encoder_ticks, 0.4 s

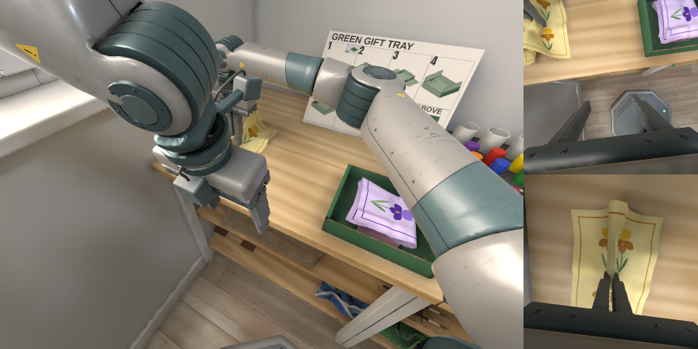R joints 92 11 -86 65 -90 94 -85, 723 -35 13, 0 0 -100, -65 -76 0, 6. L joints 143 14 -111 137 -67 48 -109, 359 -11 132, 18 -15 -97, -63 -78 0, 90. Torso joints 498. Base. Head -10 45. Camera 134 -14 446, 70 -12 -71, -17 -98 0
3091,2171,1067,2783,1023,3120,1076,6,3679,2206,789,3607,1281,2594,813,90,498,0,0,2048,1935,2559

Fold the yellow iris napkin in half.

3111,2169,1075,2777,1036,3139,1074,0,3680,2206,789,3607,1281,2594,814,90,498,0,0,2048,1935,2559
